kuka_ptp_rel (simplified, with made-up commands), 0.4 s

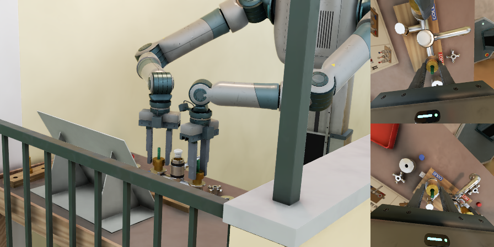R joints 41 50 -57 102 -120 88 24, 546 -345 92, 0 0 -100, -32 95 0, 48. L joints 58 -11 -77 60 -127 89 144, 577 -182 92, 0 0 -100, -97 24 0, 39. Torso joints 896. Base. Camera 2035 572 701, -84 -47 -26, -49 87 4

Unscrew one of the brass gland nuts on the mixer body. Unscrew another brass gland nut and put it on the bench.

R: PTP_REL {A1 -4.75, A2 -2.53, A3 7.86, A4 0.03, A5 -3.23, A6 4.10, A7 44.84}
L: PTP_REL {A1 -0.11, A2 0.11, A3 0.15, A4 0.15, A5 -0.13, A6 0.01, A7 2.47}
L: GRIP(53.9)
